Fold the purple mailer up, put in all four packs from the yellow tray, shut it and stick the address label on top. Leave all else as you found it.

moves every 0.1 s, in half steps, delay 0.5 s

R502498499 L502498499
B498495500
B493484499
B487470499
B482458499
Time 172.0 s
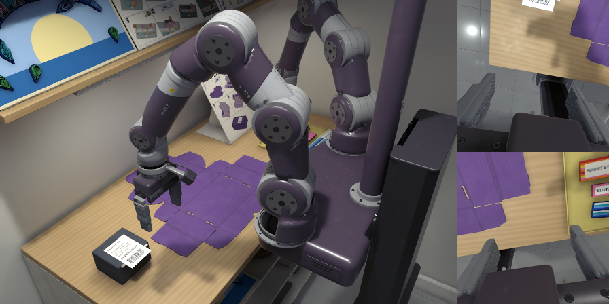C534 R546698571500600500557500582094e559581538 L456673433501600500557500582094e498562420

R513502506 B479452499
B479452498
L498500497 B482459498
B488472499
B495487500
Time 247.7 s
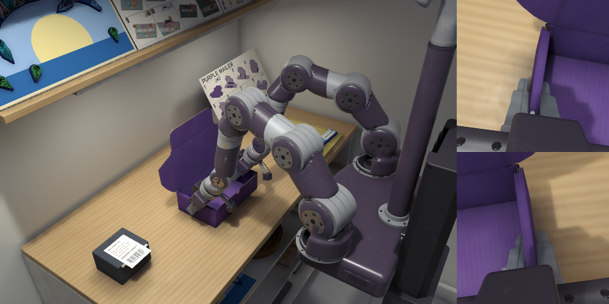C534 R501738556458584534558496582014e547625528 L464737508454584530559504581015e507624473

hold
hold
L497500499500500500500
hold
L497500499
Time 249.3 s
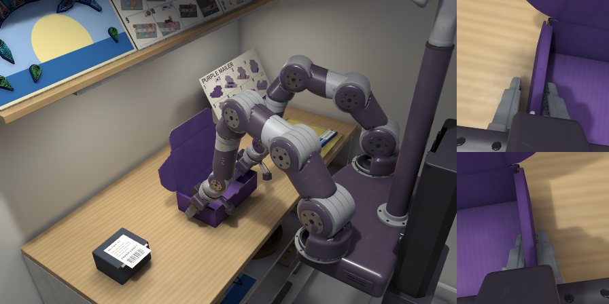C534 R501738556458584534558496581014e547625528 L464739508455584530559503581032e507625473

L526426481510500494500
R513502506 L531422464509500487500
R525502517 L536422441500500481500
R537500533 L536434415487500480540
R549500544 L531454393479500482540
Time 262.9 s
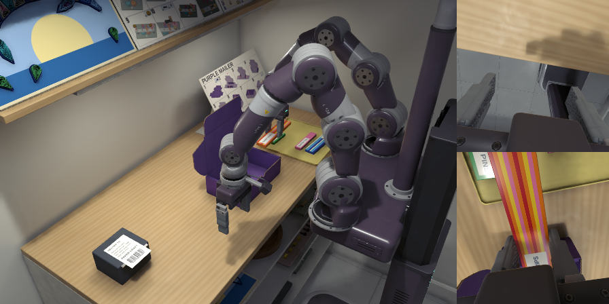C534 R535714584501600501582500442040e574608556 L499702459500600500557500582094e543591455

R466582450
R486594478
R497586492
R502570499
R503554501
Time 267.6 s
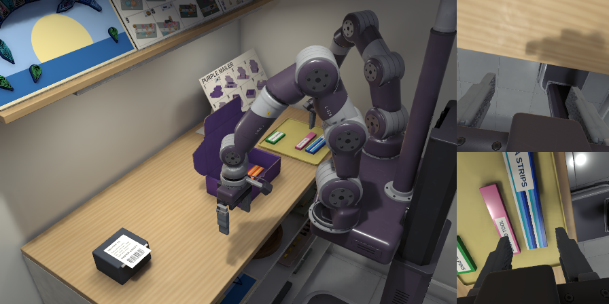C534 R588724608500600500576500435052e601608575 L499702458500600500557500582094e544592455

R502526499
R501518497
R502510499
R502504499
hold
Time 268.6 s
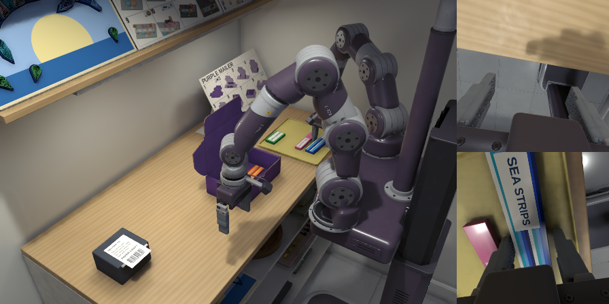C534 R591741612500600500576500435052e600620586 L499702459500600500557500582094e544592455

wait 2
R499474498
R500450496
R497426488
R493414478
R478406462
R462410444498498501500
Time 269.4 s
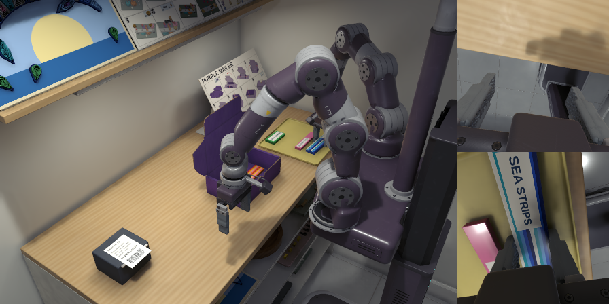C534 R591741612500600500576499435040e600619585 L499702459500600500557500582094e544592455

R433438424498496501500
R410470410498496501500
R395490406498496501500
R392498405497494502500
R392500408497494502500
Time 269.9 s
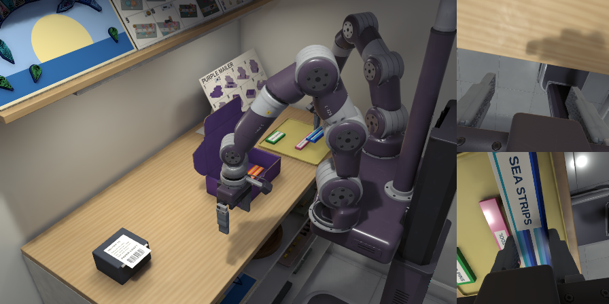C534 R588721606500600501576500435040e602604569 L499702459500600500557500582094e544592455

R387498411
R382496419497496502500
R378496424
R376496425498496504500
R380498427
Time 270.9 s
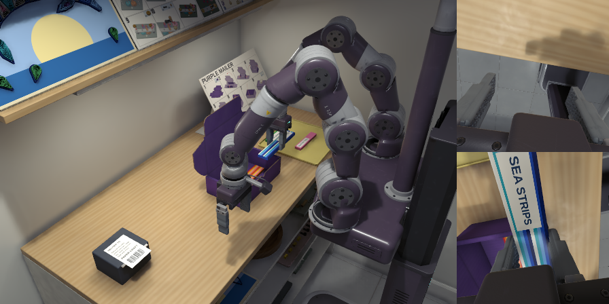C534 R533714564501600501581500441040e574606546 L499702459500600500557500582094e544591455

R494580494
R502566499
R503550501
R502532499
R502520499
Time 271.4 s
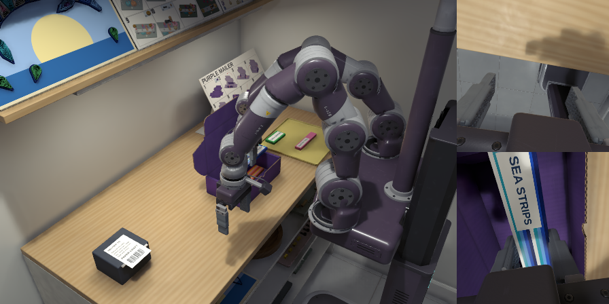C534 R510724551501600500581499441040e558621542 L499702458500600500557500582094e544591455

hold
R504502500
hold
R503500501
R503500501498500501515
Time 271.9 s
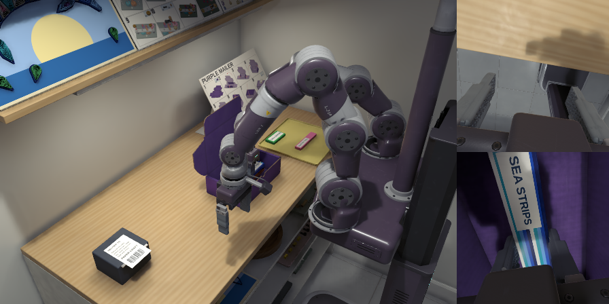C534 R509738551500600500581500441040e553628542 L499702458500600500557500582094e544591455

hold
hold
R503498501500500500500
R503492501
R503468501
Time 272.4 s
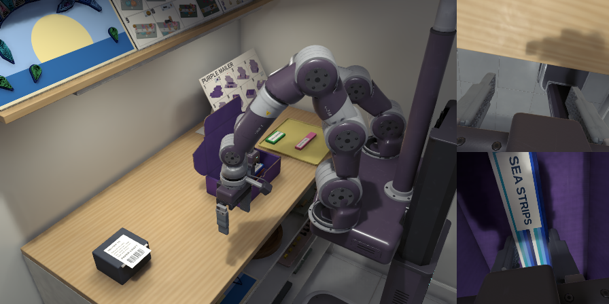C534 R510739551500600500581500441040e553628542 L499702458500600500557500582094e544591455

R504440502
R509412506
R518400517500500500539
R542414547
R565438580499502498500
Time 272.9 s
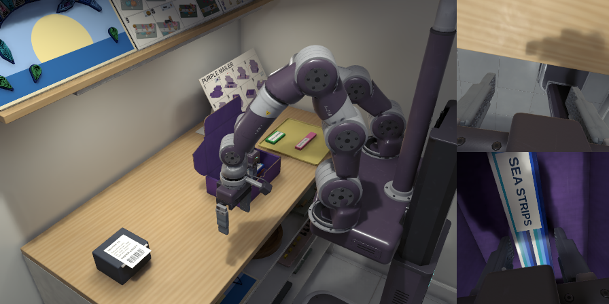C534 R510738551500600500581500442055e554627542 L499702458500600500557500582094e544592455

R579468599499504498500
R585488607
R589498610502502499500
R585500612502504499500
R566502619
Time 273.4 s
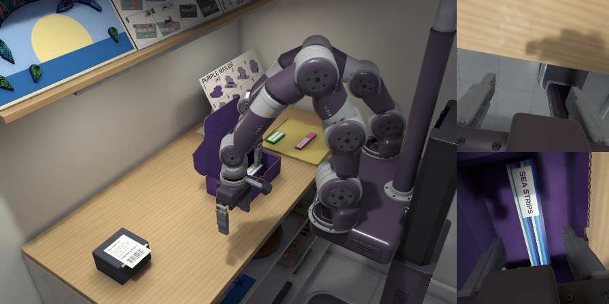C534 R516717557499600500581501442094e567612546 L499702458500600500557500582094e544592455

R546508625502504496500
R519512619
R500512604502502499500
R494512587
R494508565
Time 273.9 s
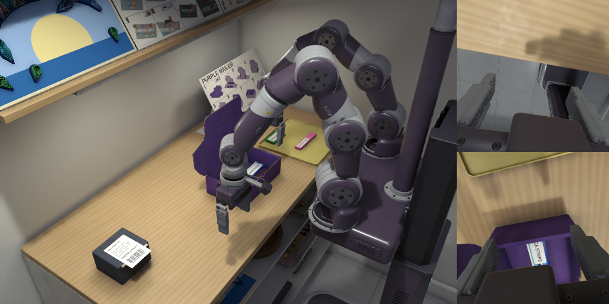C534 R536714585499600499579501439094e578609560 L499702458500600500557500582094e544592455

R499504536
hold
hold
hold
R509518511502502499461
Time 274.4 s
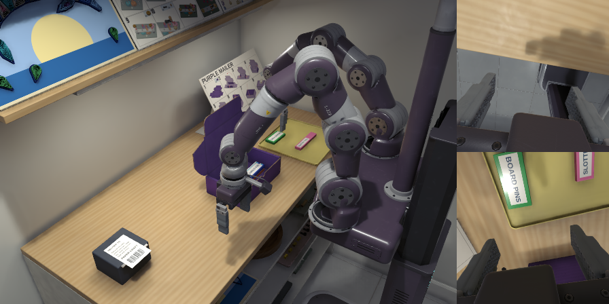C534 R538717612500600499578499438094e577619574 L499702459500600500557500582094e544591455

R521538525
R529550534
R530556536
R524556527
R518552517
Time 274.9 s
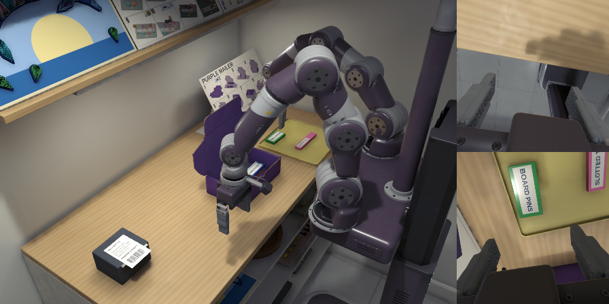C534 R538718615500600500578500438094e576620576 L499702458500600500557500582094e544591455

R511542510
R507536503
R502524499
R499516498
hold
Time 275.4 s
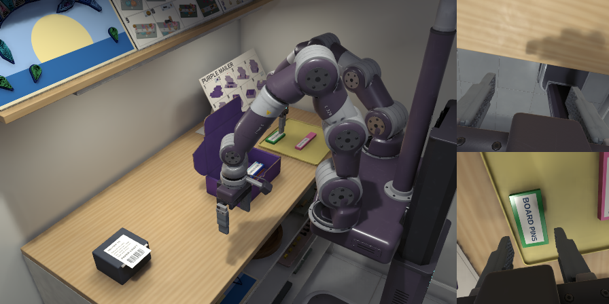C534 R544732623500600500578499437055e576630583 L499702459500600500557500582094e544591455

R502500499
hold
R502500499500500500460
R502500499500500500460
R503500498500500500460
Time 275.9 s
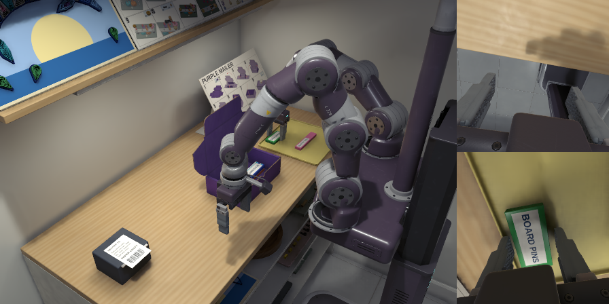C534 R545740624500600500578500437055e576634585 L499702459500600500557500582094e544591455

R503500498498500501490
R503500498497500499490
R502502499499500498490
hold
hold
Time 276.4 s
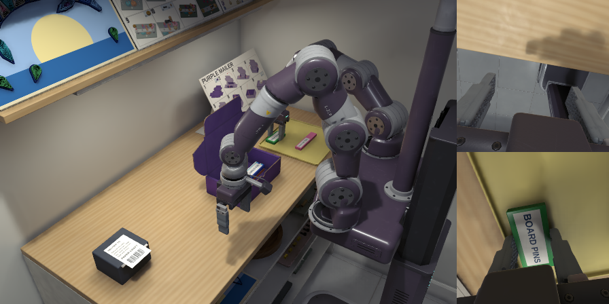C534 R545740624500600501578500437044e576634585 L499702459500600500557500582094e544591455

hold
hold
R501476497
R501450494
R497424488
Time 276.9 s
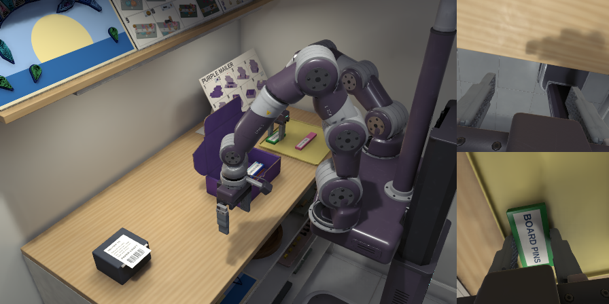C534 R545740624500600500578500437044e576634585 L499702458500600500557500582094e544591455

R494414475
R488410448500498500500
R485418420
R483446388497496499500
R479476366497496499500
R464490362497496499500
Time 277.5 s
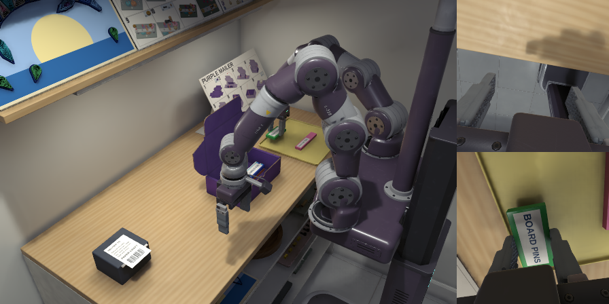C534 R545729622500600500578500437044e578624581 L499702459500600500557500582094e544591455

R449494367497496499500
R432496375
R421496380498498501500
R415494381
R416498383497498502500
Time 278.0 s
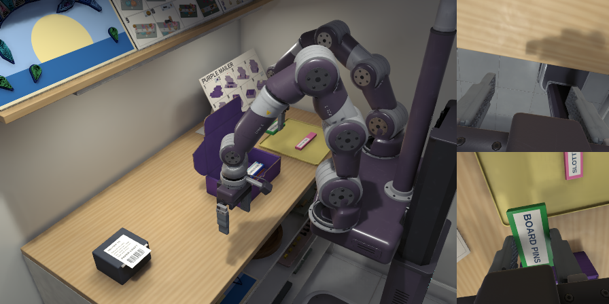C534 R540715597500600501579501439044e578610562 L499702458500600500557500582094e544592455

R427514397
R440536417
R465560449
R487572480
R500566496
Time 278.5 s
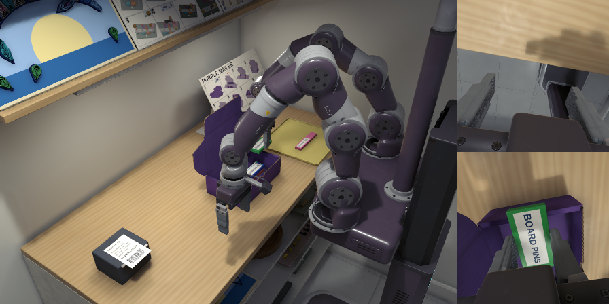C534 R520714565501600501581500441044e568612546 L499702459500600500557500582094e544591455

R502552499
R502534499
R503522501
hold
R503502501
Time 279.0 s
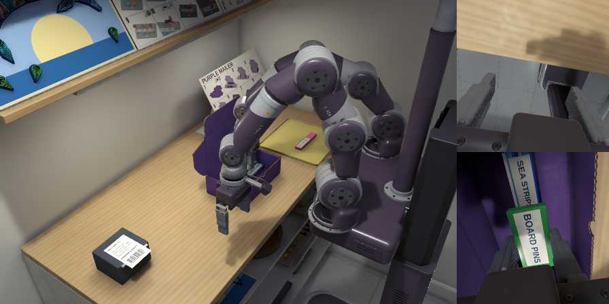C534 R510727551501600500581499441044e557622542 L499702458500600500557500582094e544591455

hold
hold
R503500501500500500515
hold
hold
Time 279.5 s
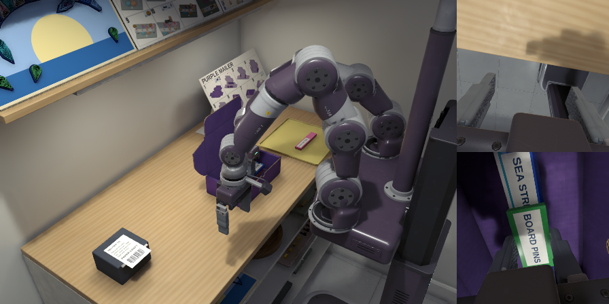C534 R510734551500600500581500441044e555626542 L499702458500600500557500582094e544591455

hold
R503482501
R504454500
R514426508
R529410524
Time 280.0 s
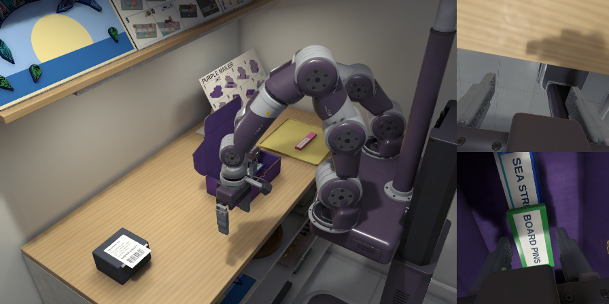C534 R510734551500600500581500441059e555626542 L499702458500600500557500582094e544592455

R552420548500500500535
R578450574
R597478593
R603494598501502497500e550468549 Le500502500
R605498599
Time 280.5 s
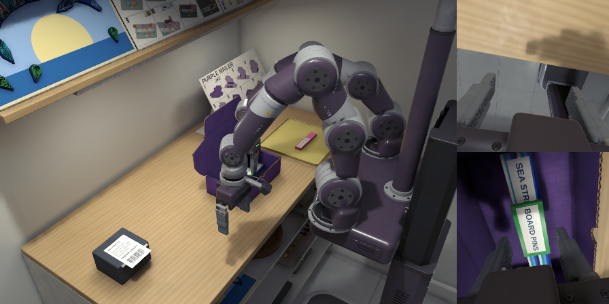C534 R512721553500600500581500441059e562616542 L499702458500600500557500582094e544591455

R605500599501502497500
R605502599501504497500
R607508598
R602514589
R591516580503502498500
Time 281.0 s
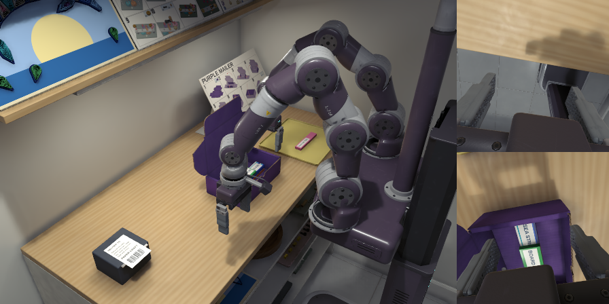C534 R535714575499600500581500441094e577606553 L499702459500600500557500582094e544592455

R575516566
R562514553
R542510533
R521504515
hold
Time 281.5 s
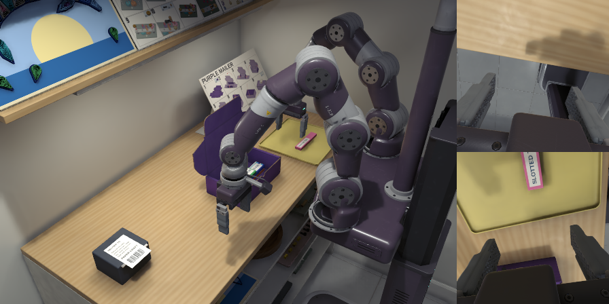C534 R560717598499600499579500439094e589606566 L499702459500600500557500582094e544592455

hold
R502500499
hold
hold
R503500501
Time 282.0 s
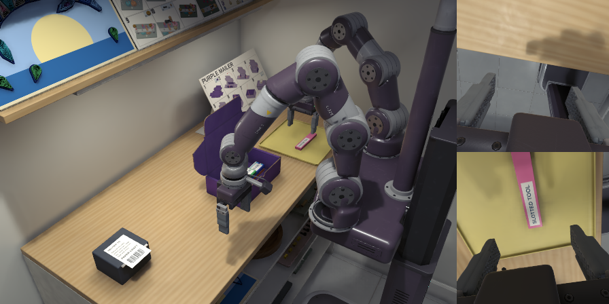C534 R569719606500600500579500439094e592607571 L499702459500600500557500582094e544592455

hold
hold
hold
R514516510500500500460
R524536523500500500460
R529550531500500500461
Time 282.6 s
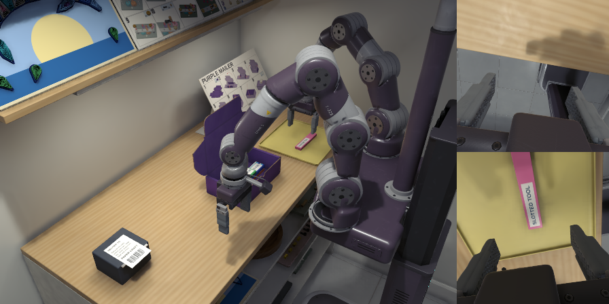C534 R569720606500600500579500439094e592608571 L499702459500600500557500582094e544592455

R530556536
R525556529
R518552517
R510544508
R504534502
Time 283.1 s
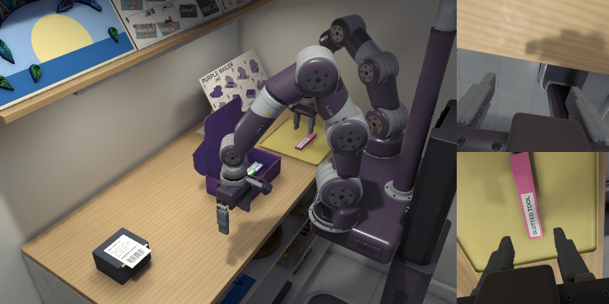C534 R573726610500600500579500439040e592612576 L499702459500600500557500582094e544592455

R502524499
R502514499
R502506499
hold
hold
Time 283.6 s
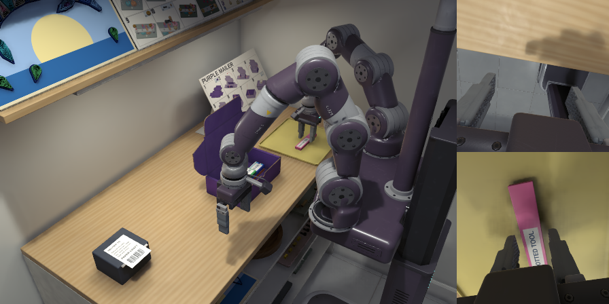C534 R576739615500600500579500439040e592622585 L499702459500600500557500582094e544592455

R501498497500500500460
hold
hold
R502498499
hold
hold
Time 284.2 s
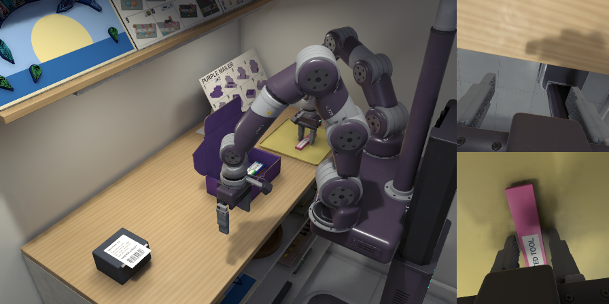C534 R576741615500600500579500439039e591623586 L499702459500600500557500582094e544592455

hold
hold
R501496497
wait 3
R502474499
R500450496
R498426489
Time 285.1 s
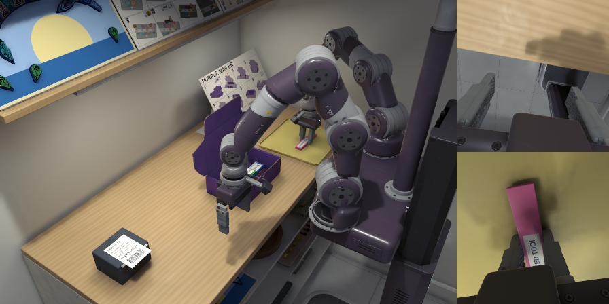C534 R576741615500600500579500439027e591623585 L499702459500600500557500582094e544592455

R493416478
R479408463498498501500
R461412446
R432438427
R408468414497498499500
R393488409
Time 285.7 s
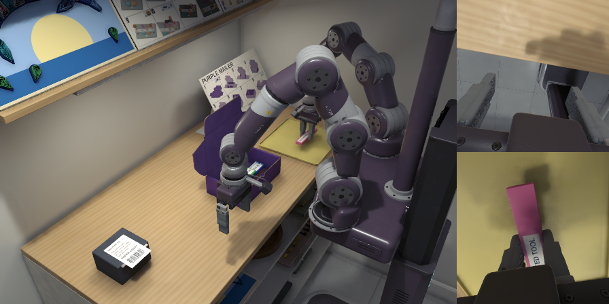C534 R576730614500600501579500439027e594613578 L499702459500600500557500582094e544592455

R390496409498498501500
R392498405
R397498402498498504500
R399496401498498504500
R401496400
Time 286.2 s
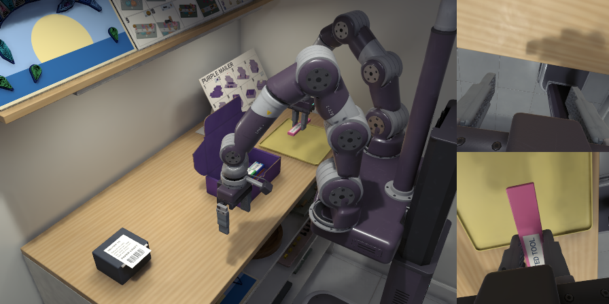C534 R560715597501600501580500440027e588605563 L499702458500600500557500582094e544592455

R399494401
R402498401
R414514413
R431534428
R460556456
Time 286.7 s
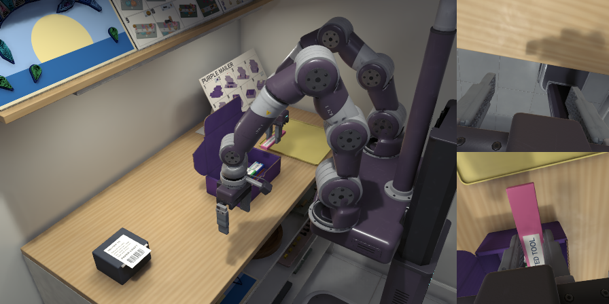C534 R530714571501600501581500441027e574608550 L499702458500600500557500582094e544592455

R485568481
R498564497
R503550501
R503532501
R502520499
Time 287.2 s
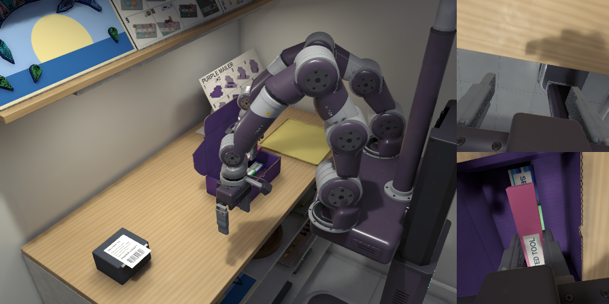C534 R511718552501600501581500441027e560617541 L499702458500600500557500582094e544592455

R502508499
hold
hold
hold
hold
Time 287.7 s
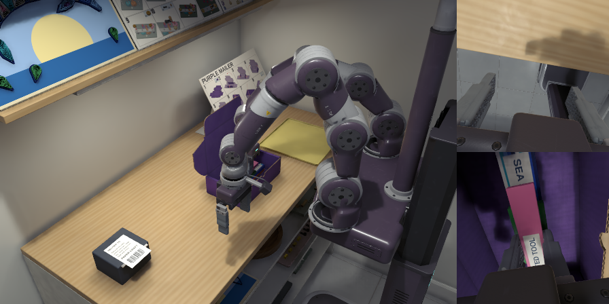C534 R510732551500600500581500441027e556624542 L499702458500600500557500582094e544592455

hold
R504500502
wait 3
R503498501500500500515 L500488519501500502500
R503494501 L499478539502500503500
R508472502 L496468557503500505500
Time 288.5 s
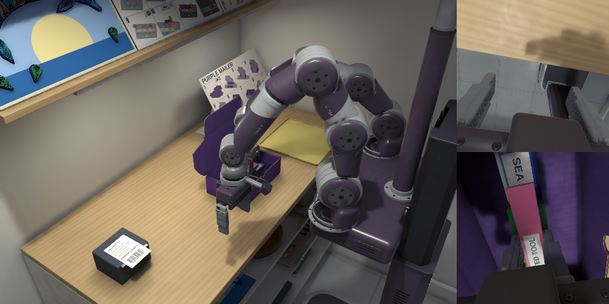C534 R510732551500600500581500441027e556624542 L499702458500600500557500582094e544592455

R515446502 L495462570506500506460
R524422508 L493456583507500507460
R534414516501496502471 L493450590508500509460
R551422543503474508500 L492446600510502512460
R565440568506450513500 L490444604511502514460
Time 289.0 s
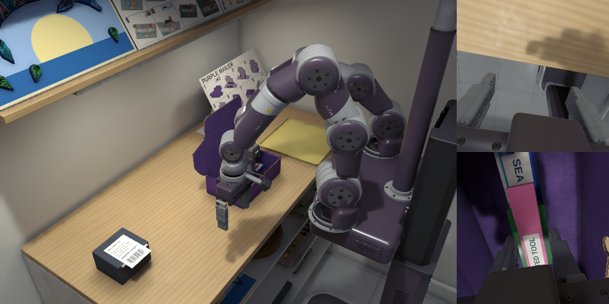C534 R510732551500600500581500441042e557623542 L499700463499600500557500582094e547591456

R568462580508436516500 L491444605513500513477
R562478579510430520500 L491444605514500515500
R556486573510428520500 L490444604514502515500
R551486569510428520500 L489444602513502513500
R550486568510428520500 L489444602513500513500
